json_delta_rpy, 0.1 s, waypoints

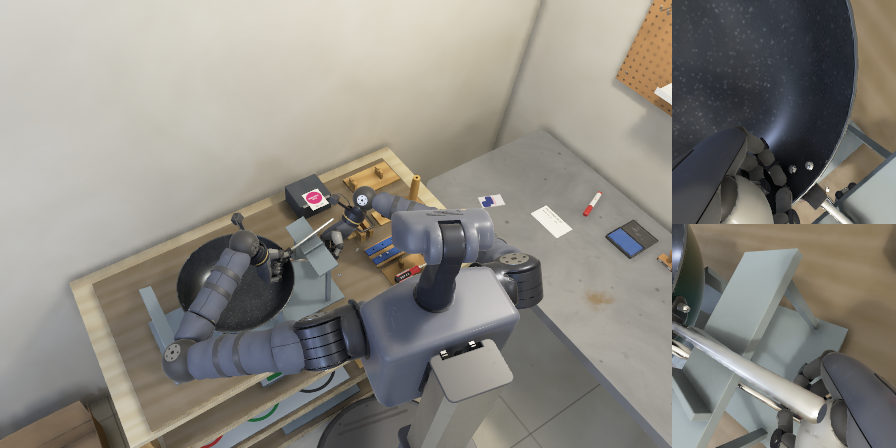R 470 73 106, -77 41 -49, 64 47 -61, 0, tips 18 41 105, 19 55 107, 7 45 63, -11 43 56, -22 42 51. L 460 196 180, 12 -86 -49, -2 -50 87, 0, tips 18 -38 105, 19 -57 106, 6 -43 71, -10 -40 63, -21 -39 57. Base. Camera -417 386 1478, 58 -22 -78, -33 -94 2

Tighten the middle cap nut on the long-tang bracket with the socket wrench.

{"right": {"position": {"x": -0.7, "y": -0.4, "z": 1.2}, "rotation": {"roll": -0.7, "pitch": 10.8, "yaw": 5.8}, "thumb": {"thumb_x": 4.6, "thumb_y": 22.1, "thumb_z": -14.9}, "index": {"index_x": 9.0, "index_y": -29.9, "index_z": -33.8}, "ring": {"ring_x": 0.7, "ring_y": -0.6, "ring_z": -0.5}, "little": {"little_x": 0.8, "little_y": -1.0, "little_z": 0.1}}, "left": {"position": {"x": 0.7, "y": 0.3, "z": -0.5}, "rotation": {"roll": 0.0, "pitch": 0.6, "yaw": 0.3}, "grip": 0.04, "thumb": {"thumb_x": -0.4, "thumb_y": 4.2, "thumb_z": 2.0}, "index": {"index_x": -0.6, "index_y": -4.1, "index_z": 2.4}, "middle": {"middle_x": -0.1, "middle_y": 0.0, "middle_z": 3.1}, "ring": {"ring_x": 0.0, "ring_y": -0.1, "ring_z": 2.8}, "little": {"little_x": -0.2, "little_y": 0.0, "little_z": 2.5}}, "base": {"forward": 0.0, "left": -0.1, "turn_left": -0.1}}
